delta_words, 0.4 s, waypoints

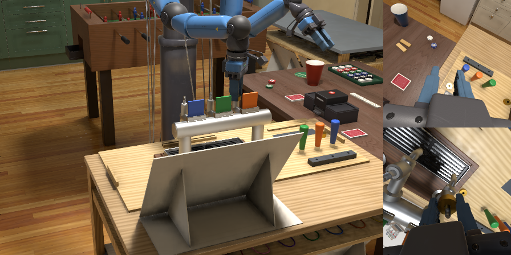R 148 592 1575, 0 100 0, 36 0 93, 30. L 500 496 1843, 54 64 -55, -71 0 -70, 28. Base. Camera 838, 0 41 91, 100 -1 0

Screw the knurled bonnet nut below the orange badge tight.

R right 0 open 15 L right 0 B500500500
